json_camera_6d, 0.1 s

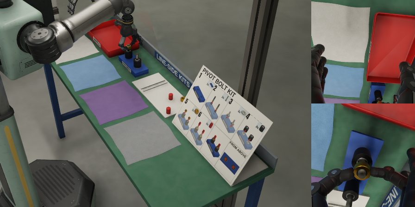R -143 -298 2117, 0 76 65, 61 -51 60, 22, tips 0 -23 129, 23 81 144, 0 17 130, -23 78 145. L -399 -529 2196, 0 77 64, 85 -33 40, 126, tips 0 76 145, 23 -74 147, 0 -74 147, -23 -74 147. Base. Camera 1224, 0 -77 -64
{"right": {"position": [-0.143, -0.298, 2.117], "rotation": [-0.791, -0.398, 0.464, 0.611, -0.510, 0.605], "gripper": 0.022, "thumb": [0.000, -0.023, 0.129], "index": [0.023, 0.081, 0.144], "middle": [0.000, 0.017, 0.130], "ring": [-0.023, 0.078, 0.145]}, "left": {"position": [-0.399, -0.529, 2.196], "rotation": [-0.521, -0.545, 0.657, 0.854, -0.329, 0.404], "gripper": 0.126, "thumb": [0.000, 0.076, 0.145], "index": [0.023, -0.074, 0.147], "middle": [0.000, -0.074, 0.147], "ring": [-0.023, -0.074, 0.147]}, "base": [0.000, 0.000, 0.000]}

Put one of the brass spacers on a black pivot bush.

{"right": {"position": [-0.143, -0.294, 2.120], "rotation": [-0.791, -0.398, 0.465, 0.611, -0.511, 0.604], "gripper": 0.008, "thumb": [0.000, -0.019, 0.127], "index": [0.023, 0.081, 0.144], "middle": [0.000, 0.010, 0.127], "ring": [-0.023, 0.077, 0.145]}, "left": {"position": [-0.399, -0.529, 2.196], "rotation": [-0.521, -0.546, 0.656, 0.853, -0.328, 0.405], "gripper": 0.126, "thumb": [0.000, 0.076, 0.145], "index": [0.023, -0.074, 0.147], "middle": [0.000, -0.074, 0.147], "ring": [-0.023, -0.074, 0.147]}, "base": [0.000, 0.000, 0.000]}
